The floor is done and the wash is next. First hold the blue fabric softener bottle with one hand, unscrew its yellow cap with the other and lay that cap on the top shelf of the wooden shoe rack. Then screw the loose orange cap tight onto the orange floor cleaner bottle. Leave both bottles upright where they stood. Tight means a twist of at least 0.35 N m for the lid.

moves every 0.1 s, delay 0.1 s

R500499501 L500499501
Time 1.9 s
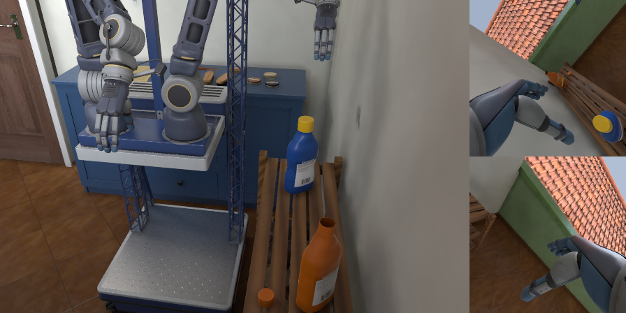C532 R441597426500600500484500401081t513490603i518589604m503590605r489590602e400519514 L561572504500600500517500599081t513510603i518411604m503411605r489410602e488520522

R500502501 L500502501
R500509501e500509500 L500509501e500509500
R499517501e500518500 L499517501e500518500
R499523501e500522500 L499523501e500522500
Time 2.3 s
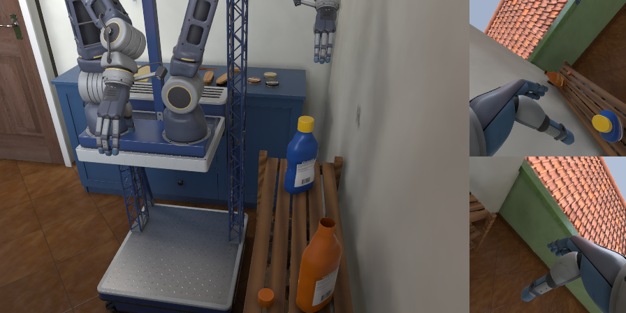C532 R441600426500600500484500401081t513490603i518589604m503590605r489590602e400520514 L561575504500600500517500599081t513510603i518411604m503411605r489410602e488521522

R500524501e500521499 L500524502e500521500
R500522502e500521499 L500523502e500521500
R500517501e500521501 L499518501e500521500
R499510501e500517503 L499510501e499518500
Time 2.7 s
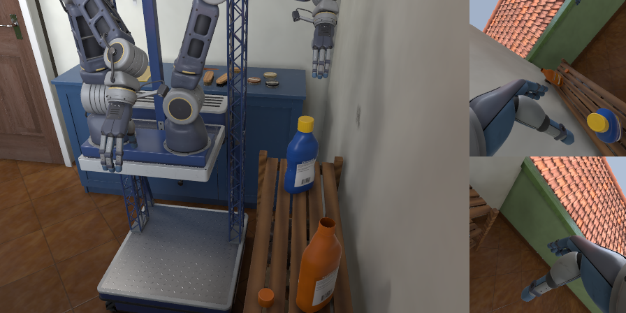C532 R441610426500600500484500401081t513490603i518589604m503590605r489590602e400529513 L561586504500600500517500599081t513510603i518411604m503411605r489410602e489531522

L500502501
hold
hold
R500500501
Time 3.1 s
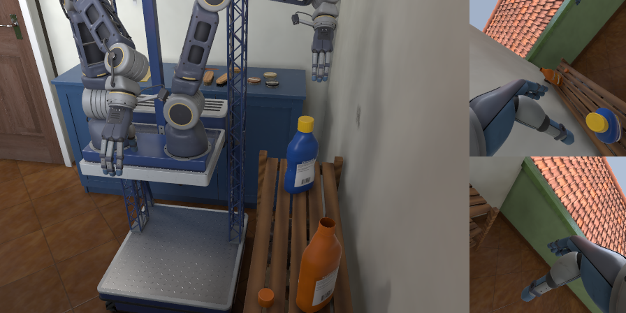C532 R441612426500600500484500401081t513490603i518589604m503590605r489590602e400534514 L561587504500600500517500599081t513510603i518411604m503411605r489410602e488535522

hold
R502501504501502500500 L499502502500502500500r500501500
R504503508504505501500 L499506503500507500500
R508506513508509501500 L500511503500512500500t500497501i500502501m500501500r500502500
R511509517510513502500 L500515504500516500500t500490503i500505502m500503501
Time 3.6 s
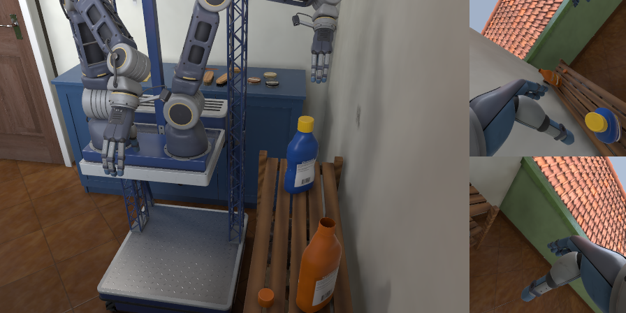C532 R442613428499600503480502402081t513490603i518589604m503590605r489590602e400534513 L561588504500600500521500598081t513510603i518411604m503411605r489411602e489536522

R512510519511514502500 L500517505500518500500t500495501i500503501m500502500r500502500
R512510520512514502500 L499517505499518500500t500485503i500509502m500506500
R512511520512515502500 L499517505499518500500t500501500i500499500m500499500r500502500
R513511520512515502500 L499517504500519500500t500504499m500501500
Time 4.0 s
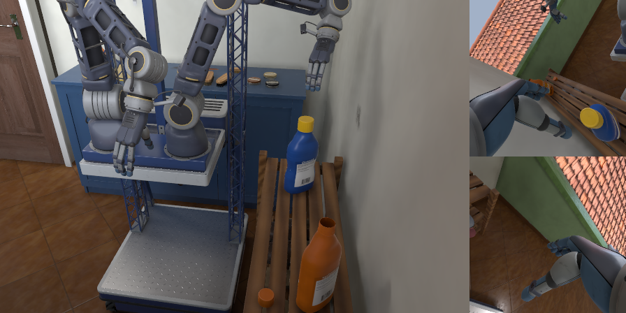C532 R447617436499598519461517410081t513490603i518589604m503590605r489590602e403536506 L561596505500600500545500589074t513502605i518417606m503414606r490413602e496538521

R514510519512515502500 L499517504500519500500t500505499r500502500
R515510519512515502500 L499518504500519500500t500494501i500501500m500504500
R516511519511514502500 L499517505500518500500t500499500i500499500m500500499r500502500
R516511519511514502500 L499517505500518500500t500488501i500504501m500503500
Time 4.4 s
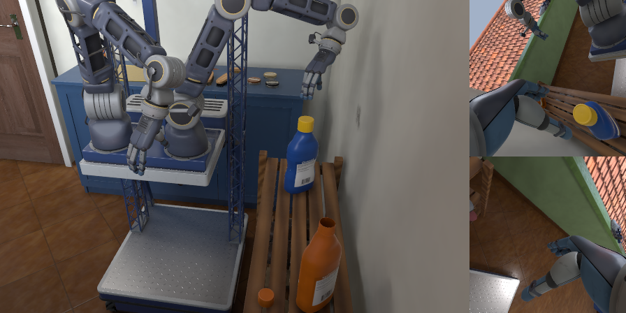C532 R453622444503593536441531425081t513490603i518589604m503590605r489590602e407540497 L560603507500600499568500573075t513503605i518416606m503415606r490415602e502540520

R517511519512515502500 L499517505500518500500t500503499i500498499r500502500
R517511519512515501500 L499517504500519500500i500499499r500502500
R517511519512514501500 L500515504500517500500m500502500r500502500
R518511519512514502500 L500513504500514500500t500503499
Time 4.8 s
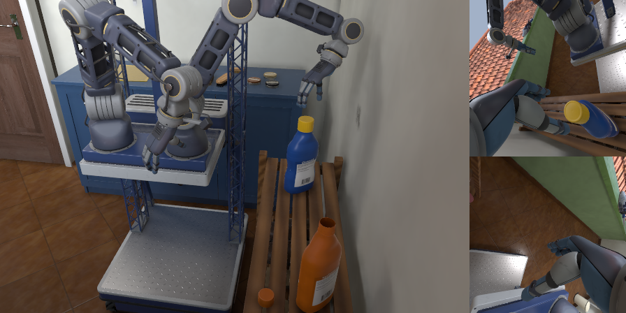C532 R461627453510586550426540446081t513490603i518589604m503590605r489590602e412545489 L560611508500600499586500552068t513500606i517420607m503417605r490417602e507543519

R519511518512515502500 L499510503500510500500t500500499i500497498r500501500
R520511519511515502500 L499507502500507500500
R521511519511514502500e510516482 L499503502500505500500t500496501i500495499m500502500
R522511518512514502500e510517482 Lt500486501i500501500m500505500
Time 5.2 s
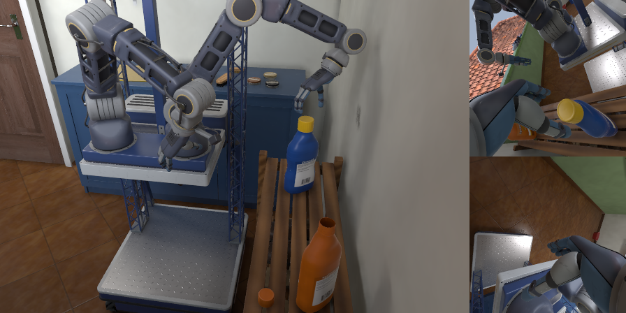C532 R469631461520576561415545471081t513490603i518589604m503590605r489590602e418551482 L560616509500600500593500537070t513502604i517421607m503419605r490418602e509545518

R522511518512515501500e511517485 Lt500501500i500497498m500501500
R524511519512515501500e512517487 Lm500499500
R525511518512515502500e512518487 Lt500506499i500497499
R527511518511514502500e513519487 Lt500504500i500500499
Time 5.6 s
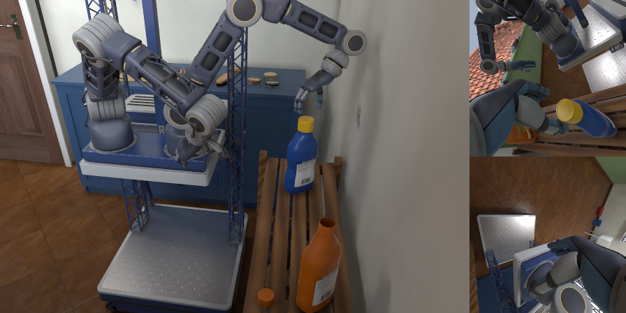C532 R480636468532565568411546498081t513490603i518589604m503590605r489590602e423559475 L560616509500600500594501535066t513498605i517419606m503421605r490418602e510545518

R528511518511514502500 Lt500502500i500501500m500499500
R528511518512515501500
R528511518512515501500
R529511518512515502500
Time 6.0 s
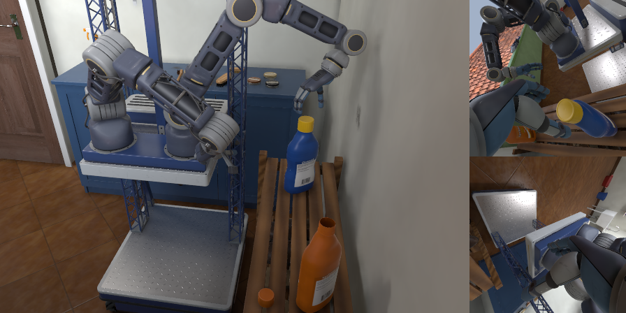C532 R493641476546554570412541525081t513490603i518589604m503590605r489590602e428567469 L560616509500600500594501535071t512502605i517419605m503419605r490418602e509545518

R530511518511515502500
R530511518511515501500
R531511518511515501500
R532511518512514502500
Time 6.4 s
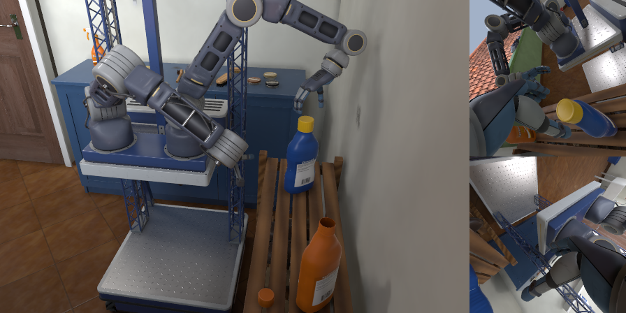C532 R506646483560544567420532551081t513490603i518589604m503590605r489590602e434575466 L560616509500600500594500535071t512503605i517419605m503419605r490418602e509545518

R532511518512514502500
R533511518512515501500
R534511518511515501500e510523494
R535511518511515502500
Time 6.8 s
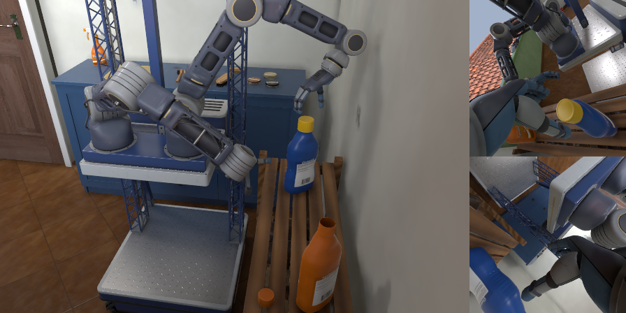C532 R521651490573534560432518571081t513490603i518589604m503590605r489590602e439584464 L560616509500600500594501535071t512503605i517419605m503419605r490418602e509545518

R532509516510514502500
R526508514509511501500
R520506510507508501500
R515504508505506501500
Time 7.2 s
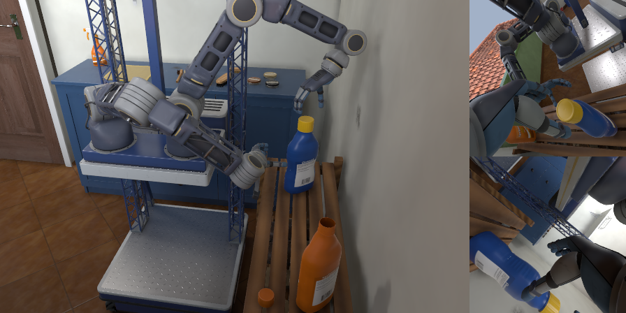C532 R535655496583528549448505585081t513490603i518589604m503590605r489590602e444594463 L560616509500600500594501535071t512503605i517419605m503419605r490418602e509545518

R508501505502504500500
R503500503
hold
R499499501500500500500
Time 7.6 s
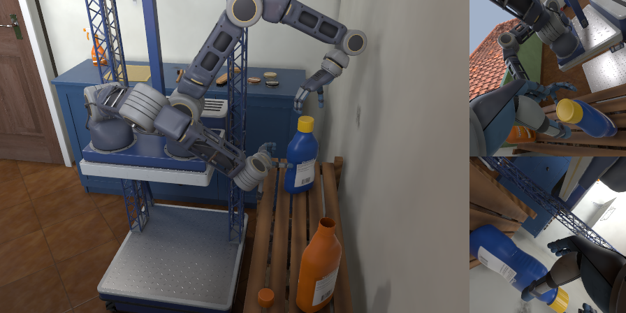C532 R540656498585526545453500588081t513490603i518589604m503590605r489590602e446596463 L560616509500600500594501535071t512503605i517419605m503419605r490418602e509545518

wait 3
R499498502 L499499502
L499499503
hold
hold
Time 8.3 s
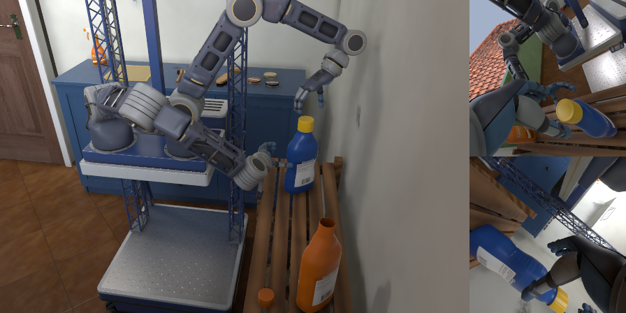C532 R540656499585526545453500588081t513490603i518589604m503590605r489590602e446596463 L560616510500600500594501535071t512503605i517419605m503419605r490418602e509545518

hold
R507501506 L498499501500496500500t500498500i500502500m500501500r500501500
R516502512 L497500501500492500500t500492501i500505501m500502500r500502500
R525505517500501500500 L496501501500488499500t500497500i500502500m500501500
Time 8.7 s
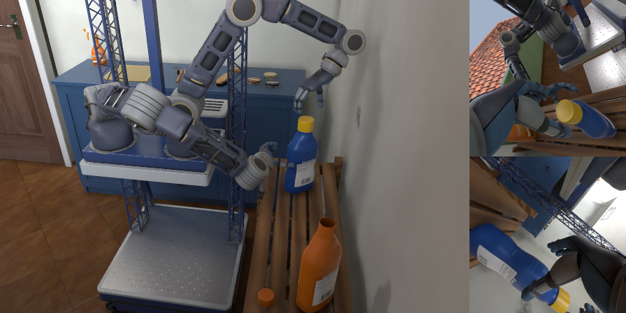C532 R542656500585526545453500588081t513490603i518589604m503590605r489590602e447597463 L560616510500600500592501539069t513501605i517420605m503420605r490419602e509544518

R529506518 L496503501500486500500t500490501i500506501m500504500
R526506516 L496508501500487500500t500501500i501500500m500501500
R520505512 L496514502500489500500t500503499i500498500
R514503509 L497520502t500506499m500499500
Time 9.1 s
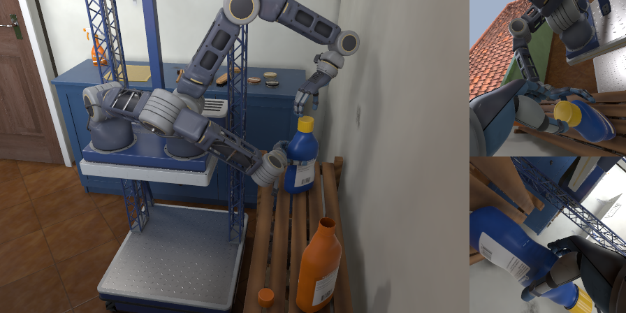C532 R553659506586526545454500589081t513490603i518589604m503590605r489590602e456602469 L558619510500600500583500555060t513496606i518424606m504422605r490420602e507543519

R509502507t500505501i500495501m500495500r500495500 L499523501i500498499m500499500
R504501504 L499521500
R501500501i500494501m500495500r500495500 L499517501
Rt500506500i500495500m500495500r500495500 L499511501
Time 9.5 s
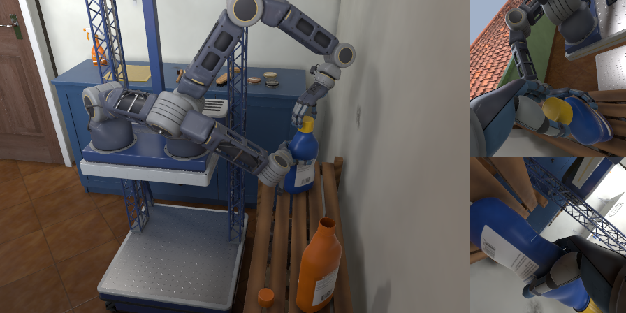C532 R557660509586526545454500589078t513494604i518584605m503585605r490585602e460605471 L558629510500600500582500558066t512500605i518421605m504421605r490420602e509545519

R499499501t500506500i500495500m500495500r500495500 L500507501
Ri500496500m500495500r500495500
Rt500505500i500496500m500495500r500495500
Rt500506500i500496500m500495500r500495500 Lt500496500i500506500m500505500r500505500
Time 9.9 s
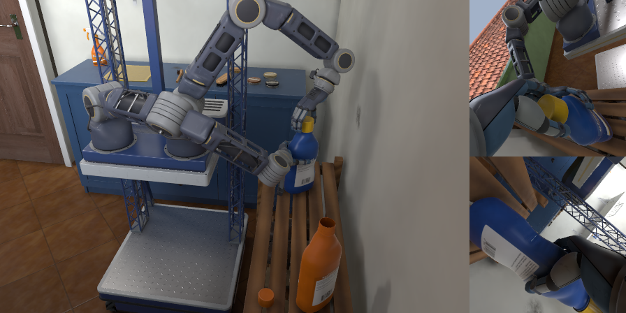C532 R557660509586526545454500589067t513500604i518578605m503580605r490580602e460605471 L558631510500600500582500558067t512500605i518421605m504421605r490420602e511546519

Rt500506500i500496500m500495500r500495500
Rt500501500i500501500m500499500r500494500 Li500506500m500505500r500505500
Rt501518500i500491501m500495500r500498500 Lt500496500i500506500m500505500r500505500
Rt502536494i500481499m500490499r500495500 L499500501t500496500i500506500m500505500r500505500
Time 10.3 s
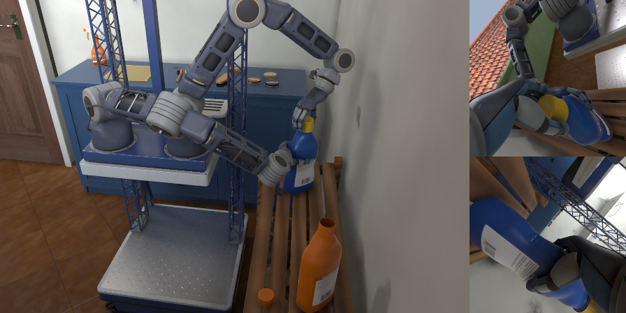C532 R557660509586526545454500589062t513502604i518577605m503577605r490576602e460605471 L558631510500600500582500558057t513497605i518427605m504426605r490425602e511546519

Rt504549486i499473496m500485498r500493500 Li500506500m500505500r500505500
Rt503546486i499473496 Lt500496500i500505500m500505500r500505500
Rt503546485i499472495m500483497r501492500 Lt500500499i500505500m500505500r500505500
Lt500501500i500505500m500505500r500505500
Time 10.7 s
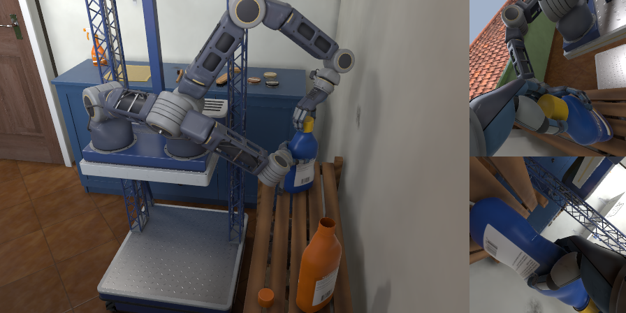C532 R557660508586526544454500589056t513507605i517575606m503576605r489577602e460605471 L558632510500600500582500558048t513494605i518434605m504432605r490431602e511546519

Rr501491500 Li500505500m500505500r500505500
Li500499500m500505500r500505500
Lm500505500r500505500
Lt501482499i500508499m500504499r500505500
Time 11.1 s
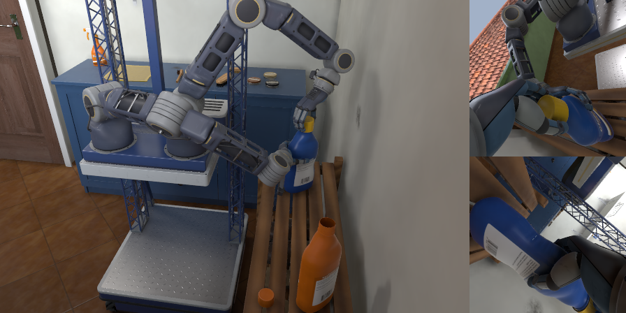C532 R557660509586526545454500589056t513507605i517575605m503576605r489576602e460605472 L558632510500600500582500558046t512496605i518436605m504437606r490437602e511546519

Lt503464493i499519496m500509497
Lt504452484i499526492m500513495
Lt504455484m500515494
Lt505454483i499529490m501519494r500507498
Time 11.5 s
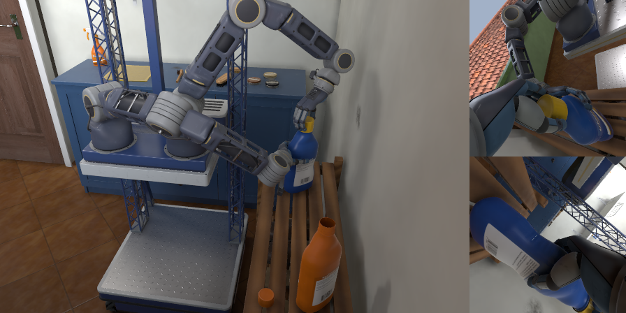C532 R557660508586526545454500589056t514507605i517575605m503576605r489576602e460605471 L558632510500600500582500558041t512490605i517438605m503436606r490441602e511546519

hold
hold
L499499500500491500500
L499499500500483500500
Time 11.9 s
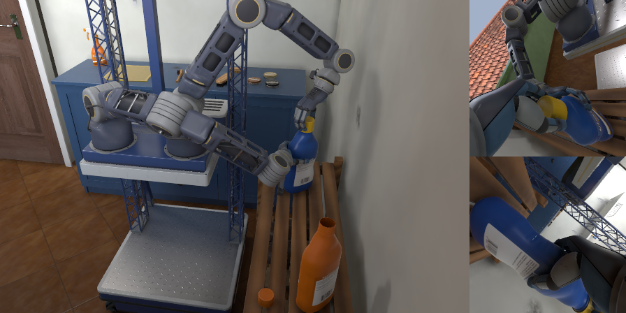C532 R557660508585526545453500588056t514506605i517574605m503576605r489576602e460605472 L558632510500600500581500558041t511491605i514438605m503437606r489443602e511546519

L499499500499477500500
L500499500499474499500t510452482i503527491
Rt501546485i500473496 L500499500500472499500
L500499500500471500500t517452482i499523491
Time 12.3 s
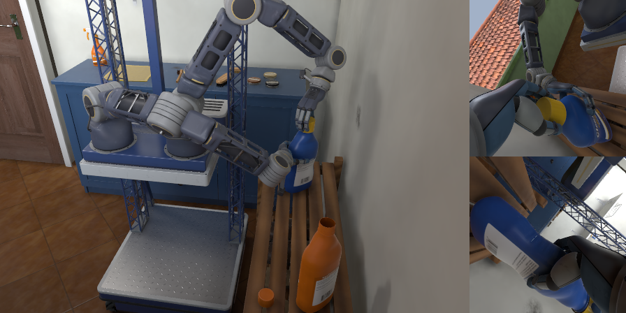C532 R557660509585526546453500588056t514506605i517574605m503575605r489575602e460606472 L558632509500600500558501581040t502492604i521442605m505437606r489441602e508544521

L499499501500471500500
Rm501485499 L500499501500471499500t522453482m498520492
L501499500500471499500t528453482
L501498501501473499500t531453482
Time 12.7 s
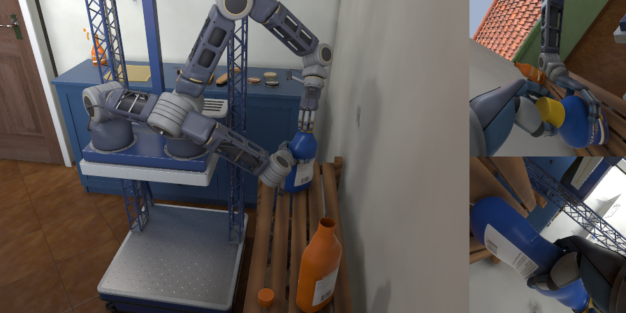C532 R557660509585526547452499588056t513506605i517574605m503575605r489575602e460606472 L557632509499600499522501598037t495490602i520443605m504436606r489440602e502540522

L500499501501482499500
L499500501500492499500t522452480i498526490m501519493
L498499500t505455482i500530489r501501500
Lt496457484m503515495
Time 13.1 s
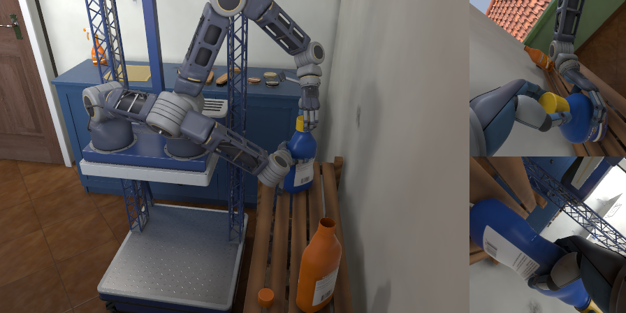C532 R556660509585526546453500588056t512507605i518574605m503576605r490576602e460605471 L558631509500600499501501600036t529488603i514437605m500440605r490447600e497538522

L497499501500499500500t491461487i502527491m503512496r500502500
L497499501500491501500t489466490i497524492m503511496r500502500
L497500500500480501500t490469492i497521494m502511496r500501500
L498499499500467500500t492472494i500520495m502511496
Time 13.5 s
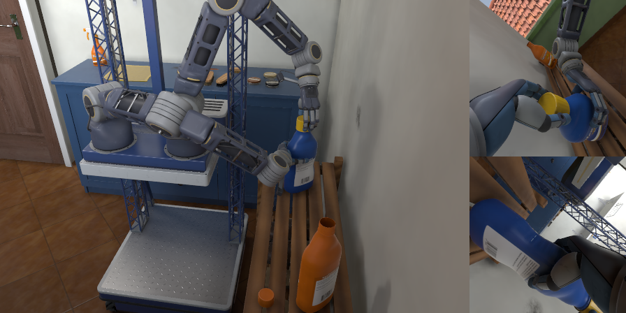C532 R556660509585526545454500589056t512507605i518574605m503576605r490576602e459605471 L558631509500600499490501600040t522490604i517437605m502438606r489447601e496538522

L498499499500459500500t494473494i500518495
L498499500500461501500t496474495i499517496m502511497
L499499500500469501500t498480497i499512497m501508497r500502500
L499500500500482500500t501493500i500504500m500503500r500501500
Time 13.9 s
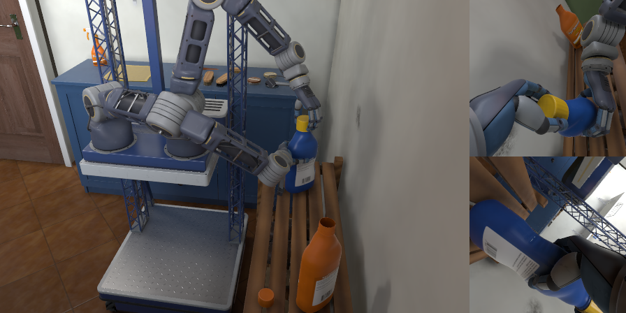C532 R557660509586526545454500589056t512507605i518574605m503576605r490576602e460605471 L558631508500600500440500580042t514492605i518439605m502438606r489445601e484534522

Lt503500500i500498500m499499500r500499500
Lt503502500i500496500m500497500r500497500
Lt503504500i500494500m500495500r500495500
R499499501500500500500 Lt500508499i500486499m501487499r500483501
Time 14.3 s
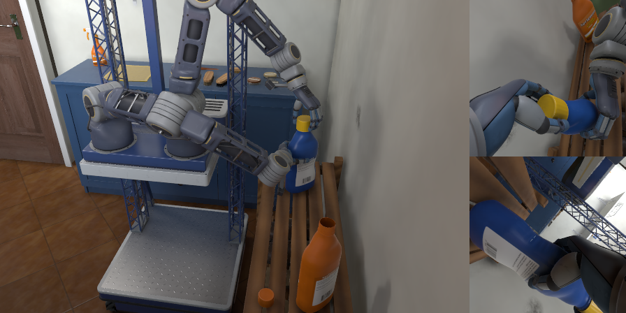C532 R557660508586526545454500589056t512507605i518574605m503576605r490576602e460605471 L558631508500600500432500573047t516494605i518436606m502435606r489443602e481533522

R499499501 Lt498505499i499489499r500482501
Lt497501500i499494500m501493500r501483500
L499498501500502500500t497501500i499495500m501495500r501490499
L499498501500509500500
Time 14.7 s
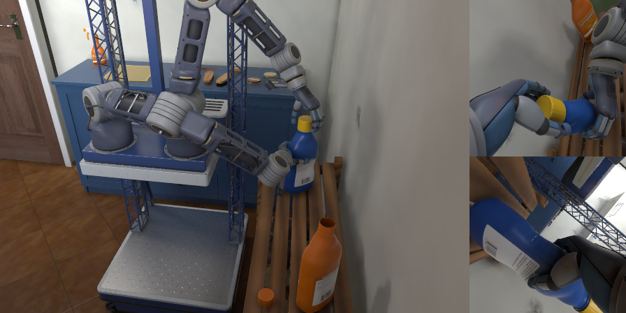C532 R557660508586526545454500589056t512506605i518574605m503576605r490576602e460605471 L558631508500600500432500573063t514499604i518424605m503424605r489424602e481533522

L499499502500519500500t499501500r500498500
L500499502500531500500i500499500
L500498502500540500500
L499498502499543500500
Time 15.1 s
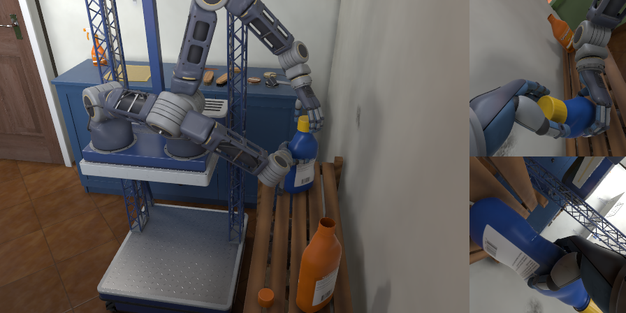C532 R557660508586526545454500589056t513506605i518574605m503576605r490576602e460605471 L558631508500600500462500592067t513501604i517421605m503421605r490421602e486535522

L499498503499544500500
L499498502500545500500
L500499502500544500500e528512501
L500499502500544500500
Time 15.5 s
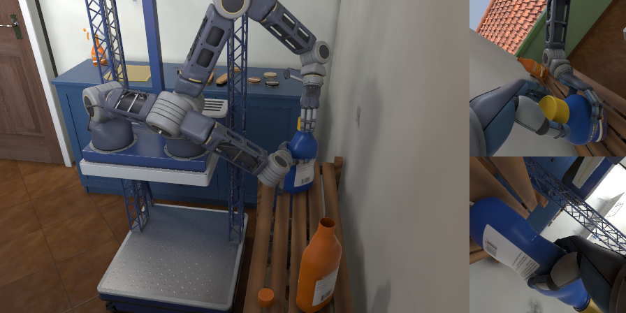C532 R557660508586526545454500589056t513506605i518574605m503576605r490576602e460605471 L558630509500600500527500596067t513501604i517421605m503421605r490421602e500539521

L500498502500543500500
L499498501500537500500
L499498501500528500500
L500499501500516500500
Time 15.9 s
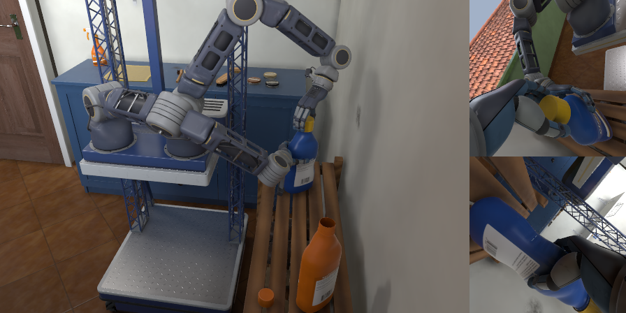C532 R557660508586526545454500589056t513506605i518574605m503576605r490576602e460605471 L558630509500600500576500565067t513501604i517421605m503421605r490421602e509544520

L500499501
hold
hold
Lt500493500i500505500m500505500r500505500
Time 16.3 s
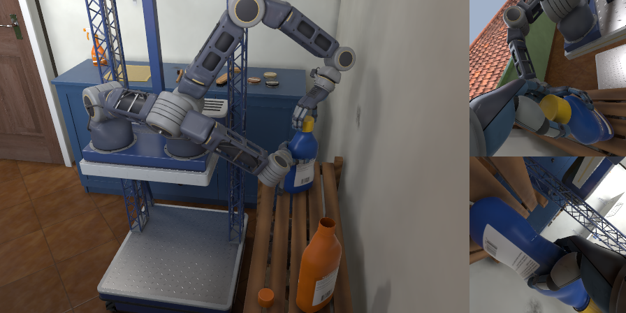C532 R557660508586526545454500589056t513506605i518574605m503576605r490576602e460605471 L558630509500600500582500558067t513501604i517421605m503421605r490421602e511545519

hold
Li500505500m500505500r500505500
Lt500494500i500505500m500505500r500505500
Lt500499500i500505500m500505500r500505500
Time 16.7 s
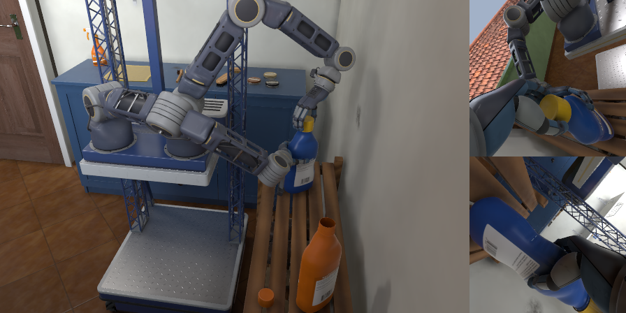C532 R557660508586526545454500589056t513506605i518574605m503576605r490576602e460605471 L558630509500600500581500558056t513495604i517426605m503426605r490426602e511545519

Li500505500m500505500r500505500
Li500505500m500505500r500505500
Li500505500m500505500r500505500
Li500505500m500505500r500505500
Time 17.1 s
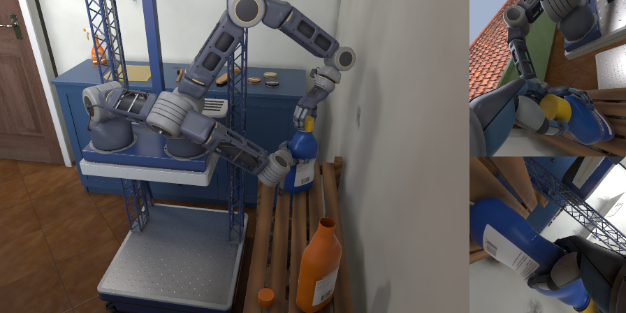C532 R557660509586526545454500589056t513506605i518574605m503576605r490576602e460605471 L558630509500600500581500558050t513495604i517432605m503432605r490432602e511545519

Li500505500m500505500r500505500
Li500505500m500505500r500505500
Li501500500m500505500r500505500
Li500499500m500505500r500505500
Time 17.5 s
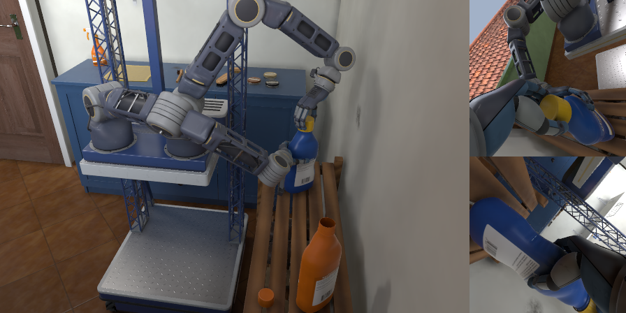C532 R557660509586526545454500589056t513506605i518574605m503576605r490576602e460605472 L558630509500600500581500558046t513495604i517437605m503437606r490438602e511545519

Lt500490500i500504499m500501499r500504500
Lt500482499i500509498m500503498
Lt501476498i500512498m500505498
L499499501500495500500m500507498
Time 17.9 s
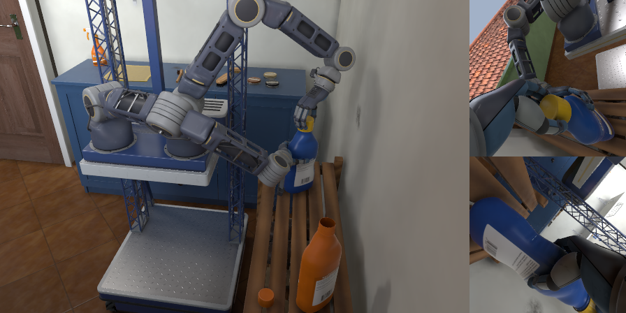C532 R557660509586526545454500589056t513506605i518574605m503576605r490576602e460605471 L558630509500600500581500558043t513493604i518437605m503437605r490442602e511545519

L499499501500486500500t501478497i499513498m500508498r500501500
L499499501499475500500
L499499501499464500500t503479497
Rt503546485i499472496m501484497r500492500 L499499500500457500500
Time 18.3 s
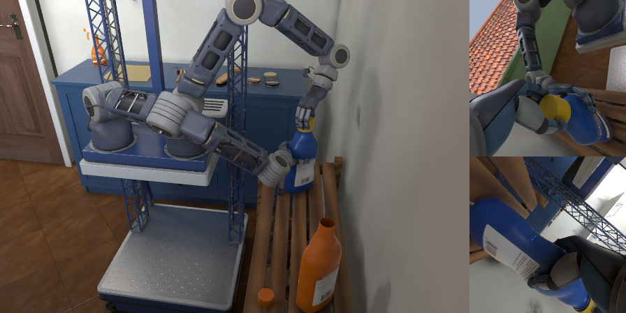C532 R557660509586526545454500589056t513506605i518574605m503576605r490576602e460605471 L558630509500600500563500578042t511492605i518437605m503438605r490443602e508544520

L499499500500456500500
L499499501500456500500
L499499501500455500500
L499499501500455500500
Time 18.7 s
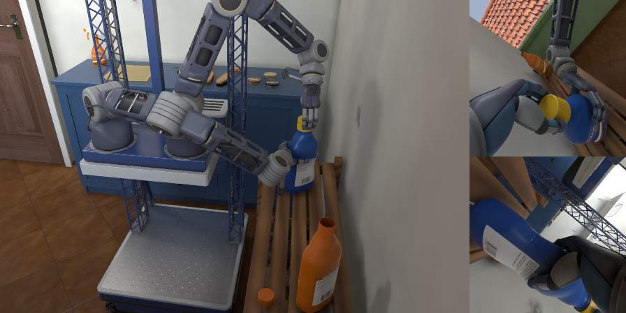C532 R557660509586526545454500589056t513506605i518574605m504576605r490576602e460605471 L559630509500600500502500600042t511492604i517437605m503438605r490443602e498539522

L499499501500456500500
L499500500500460500500
L499500501500466500500
L499500501500477500500t502489499i500506499m500504499
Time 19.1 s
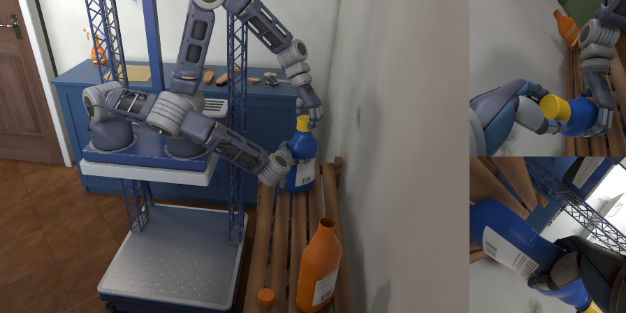C532 R557660509586526545454500589056t513506605i518574605m504576605r490576602e460605471 L559630508500600500443500582042t511492604i517437605m503438605r490443602e484534522

Lt500501500i500501500m500501500
Lt500502500i500498500m500498500r500498500
Lt500504500i500496500m500496500r500495500
Lt501507500i500488500m500488500r500485500
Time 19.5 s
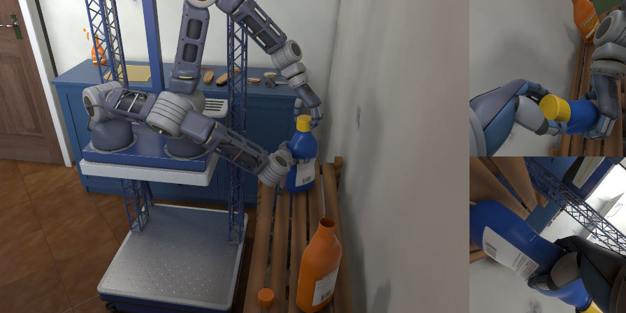C532 R557660509586526545454500589056t512506605i518574605m504576605r490576602e460605471 L559630509500600499432500573046t511495604i518435606m503436605r490443602e480533522

Lt501505500i500488500m501487500r500484500
L499499501500500499500t501500500i500493500m501492500r500487500
Lt501497500
L499499501500505500500t501501500i500497500m500497500r500494500
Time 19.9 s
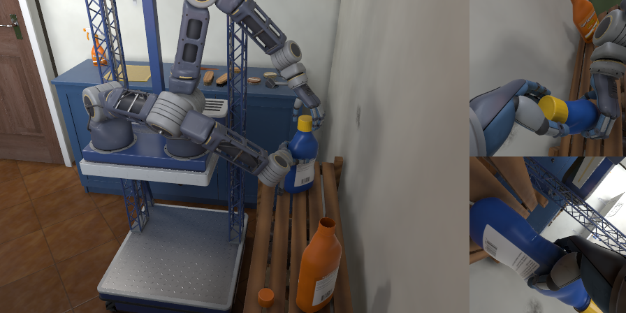C532 R557660509586526545454500589056t513506605i518574605m504576605r490576602e460605471 L558630509500600500432500573062t512499604i518424606m503424605r490426602e480533522

L499499501500514500500r500495500
L500499501500525500500
L500499501500536500500
L499499502500542500500
